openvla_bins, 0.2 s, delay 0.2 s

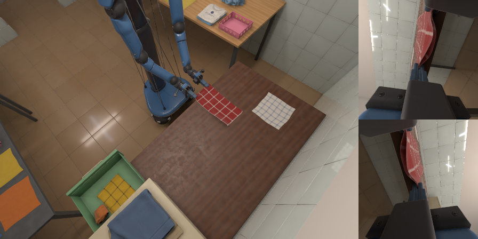R 123 -177 1425, 74 62 -26, -3 -36 -93, 2. L 220 -266 1457, 67 69 -28, 2 36 93, 2. Base. Camera 1232, -8 -42 -90

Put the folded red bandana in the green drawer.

128 127 127 129 127 128 3 128 127 127 129 127 128 1 128 128 128
